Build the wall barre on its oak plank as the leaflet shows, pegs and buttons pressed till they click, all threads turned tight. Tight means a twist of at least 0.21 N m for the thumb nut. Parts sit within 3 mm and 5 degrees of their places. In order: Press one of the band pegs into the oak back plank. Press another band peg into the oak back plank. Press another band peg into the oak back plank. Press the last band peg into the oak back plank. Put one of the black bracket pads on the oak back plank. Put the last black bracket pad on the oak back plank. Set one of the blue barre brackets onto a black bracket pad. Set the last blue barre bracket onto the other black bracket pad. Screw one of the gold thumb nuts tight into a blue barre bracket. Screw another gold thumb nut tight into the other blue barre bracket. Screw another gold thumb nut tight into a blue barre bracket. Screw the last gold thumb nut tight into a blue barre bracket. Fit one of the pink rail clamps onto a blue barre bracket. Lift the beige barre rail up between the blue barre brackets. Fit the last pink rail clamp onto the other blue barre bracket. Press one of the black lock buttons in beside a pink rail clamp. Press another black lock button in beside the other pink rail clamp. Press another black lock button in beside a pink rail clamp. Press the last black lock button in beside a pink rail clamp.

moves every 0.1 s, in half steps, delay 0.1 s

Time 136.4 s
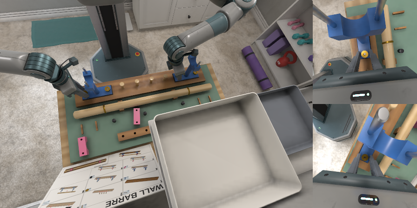C572 R429683319517599504569492428036e334610330 L553683351528596507525500403036e601603398

R500498503475356494500 L497498503484456521500
R499498501475356494500e500486497 L499498501478414509500
R499498501475356494500 L499498501476376501500
R500498500475356494500 L497498500475360496500e500512503
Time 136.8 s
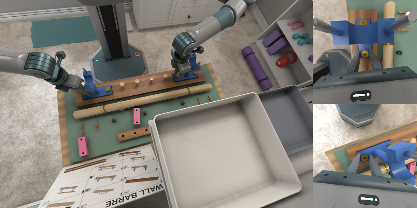C572 R429682319517598504599483497036e334608330 L553682351517598504548495413036e603604405

R499498501476354495500 L499498501475352494500
R499498501476354495500 L499498501475350494500
R499498501475354494500e504486496 L500500503475350494500
R500498500475356494500 L499498501475350494500
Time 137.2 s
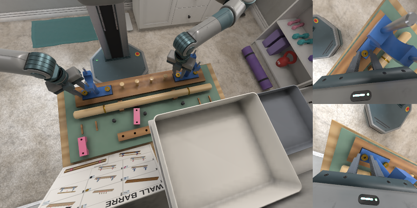C572 R429682319516599504572485568036e334607329 L552682351517599504595485472036e603607405

R500500500475356494500 L500500503475348494500
R500500503475356494500 L499498501475348494500e497516500
R500498503475356494500 L500498503473348492500
R500498503476356495500 L499498501473348492500
